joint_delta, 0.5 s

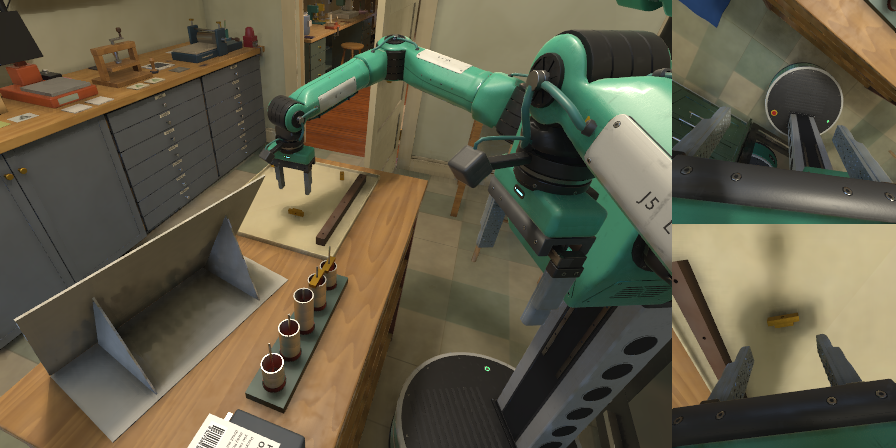R joints 102 55 -111 98 -87 83 -24, 591 -364 100, -4 -8 -100, 91 -42 -1, 68. L joints 111 54 -72 136 125 -104 88, 332 207 330, 0 0 -100, 0 -100 0, 110. Torso joints 642. Base. Camera 557 487 614, -8 -80 -60, -100 7 3

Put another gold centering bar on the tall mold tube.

R501374452440470635552500 B500500500
